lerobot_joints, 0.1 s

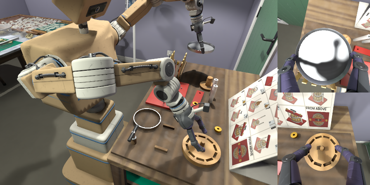R joints 117 15 -115 87 -61 -15 -106, 597 -165 903, 64 -2 -77, -2 -100 0, 66, tips 0 -43 146, 0 40 147. L joints 143 35 -129 75 -78 25 -134, 518 405 1023, 34 7 -94, 21 -98 1, 126, tips 0 80 142, 0 -81 142. Torso joints 377. Base. Camera 516 -590 1394, -29 74 -61, 93 36 0
{"right_j1.pos": 117.4, "right_j2.pos": 14.6, "right_j3.pos": -115.1, "right_j4.pos": 87.4, "right_j5.pos": -60.8, "right_j6.pos": -14.9, "right_j7.pos": -106.4, "right_grip.pos": 53, "right_thumb_x.pos": 0.0, "right_thumb_y.pos": -43.0, "right_thumb_z.pos": 146.3, "right_index_x.pos": 0.0, "right_index_y.pos": 39.9, "right_index_z.pos": 146.9, "left_j1.pos": 142.7, "left_j2.pos": 35.3, "left_j3.pos": -129.3, "left_j4.pos": 75.3, "left_j5.pos": -77.6, "left_j6.pos": 24.5, "left_j7.pos": -133.8, "left_grip.pos": 100, "left_thumb_x.pos": 0.0, "left_thumb_y.pos": 80.4, "left_thumb_z.pos": 142.2, "left_index_x.pos": 0.0, "left_index_y.pos": -81.4, "left_index_z.pos": 141.7, "t1.pos": 376.6, "forward.pos": 0.0, "left.pos": 0.0, "turn_left.pos": 0.0}

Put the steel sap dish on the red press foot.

{"right_j1.pos": 117.3, "right_j2.pos": 14.5, "right_j3.pos": -115.2, "right_j4.pos": 87.3, "right_j5.pos": -60.8, "right_j6.pos": -14.9, "right_j7.pos": -106.4, "right_grip.pos": 46, "right_thumb_x.pos": 0.0, "right_thumb_y.pos": -38.5, "right_thumb_z.pos": 146.4, "right_index_x.pos": 0.0, "right_index_y.pos": 35.0, "right_index_z.pos": 146.9, "left_j1.pos": 146.0, "left_j2.pos": 32.2, "left_j3.pos": -126.7, "left_j4.pos": 88.3, "left_j5.pos": -77.0, "left_j6.pos": 24.7, "left_j7.pos": -118.0, "left_grip.pos": 100, "left_thumb_x.pos": 0.0, "left_thumb_y.pos": 58.2, "left_thumb_z.pos": 148.9, "left_index_x.pos": 0.0, "left_index_y.pos": -46.3, "left_index_z.pos": 150.8, "t1.pos": 377.4, "forward.pos": 0.2, "left.pos": -0.2, "turn_left.pos": 0.0}
